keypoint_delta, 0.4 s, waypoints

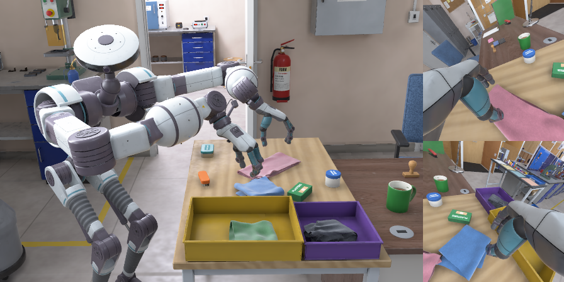R 111 621 1311, 17 97 14, 60 1 -80, 46, tips 21 25 153, 30 91 154, 6 91 154. L 249 642 1600, 5 99 -9, -99 4 -16, 79, tips 21 -8 153, 30 -108 155, 6 -108 154. Base. Camera 757, -1 37 93, 100 3 0

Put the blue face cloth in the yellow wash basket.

R484497476505495507493501510t500500500i501500500m500499500 L472523489516499466490501554t500500500i500501500m500500500 B500500500
